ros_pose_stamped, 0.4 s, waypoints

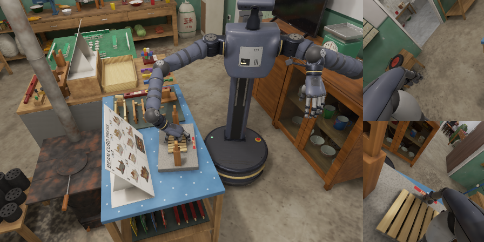R 535 -378 58, -2 0 -100, -17 98 0, 96, tips 15 -13 123, 24 105 125, 6 106 126, -10 41 59, -22 41 53. L 520 200 296, 0 0 -100, -100 0 0, 96, tips 15 12 123, 21 -106 124, 4 -106 125, -13 -107 122, -28 -104 102. Base. Camera 1399 -194 957, -74 -13 -65, -13 99 -5
right_pose: {position: {x: 0.5348, y: -0.3777, z: 0.0583}, orientation: {x: 0.087, y: -0.996, z: -0.001, w: 0.009}}
right_gripper: {position: 0.0960}
right_thumb: {thumb_x: 0.0150, thumb_y: -0.0129, thumb_z: 0.1228}
right_index: {index_x: 0.0243, index_y: 0.1050, index_z: 0.1246}
right_middle: {middle_x: 0.0061, middle_y: 0.1055, middle_z: 0.1256}
right_ring: {ring_x: -0.0096, ring_y: 0.0415, ring_z: 0.0585}
right_little: {little_x: -0.0217, little_y: 0.0409, little_z: 0.0532}
left_pose: {position: {x: 0.5196, y: 0.2000, z: 0.2965}, orientation: {x: 0.707, y: -0.707, z: 0.000, w: 0.000}}
left_gripper: {position: 0.0960}
left_thumb: {thumb_x: 0.0151, thumb_y: 0.0120, thumb_z: 0.1231}
left_index: {index_x: 0.0211, index_y: -0.1057, index_z: 0.1242}
left_middle: {middle_x: 0.0040, middle_y: -0.1062, middle_z: 0.1253}
left_ring: {ring_x: -0.0125, ring_y: -0.1069, ring_z: 0.1216}
left_little: {little_x: -0.0281, little_y: -0.1044, little_z: 0.1022}
base: {forward: 0.0000, left: 0.0000, turn_left: 0.000}

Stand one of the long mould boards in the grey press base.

right_pose: {position: {x: 0.5342, y: -0.3773, z: 0.0718}, orientation: {x: 0.087, y: -0.996, z: -0.001, w: 0.009}}
right_thumb: {thumb_x: 0.0150, thumb_y: -0.0119, thumb_z: 0.1228}
right_index: {index_x: 0.0243, index_y: 0.1062, index_z: 0.1239}
right_middle: {middle_x: 0.0060, middle_y: 0.1060, middle_z: 0.1256}
right_ring: {ring_x: -0.0096, ring_y: 0.0401, ring_z: 0.0655}
right_little: {little_x: -0.0217, little_y: 0.0409, little_z: 0.0562}
left_pose: {position: {x: 0.5195, y: 0.2000, z: 0.2966}, orientation: {x: 0.707, y: -0.707, z: 0.000, w: 0.000}}
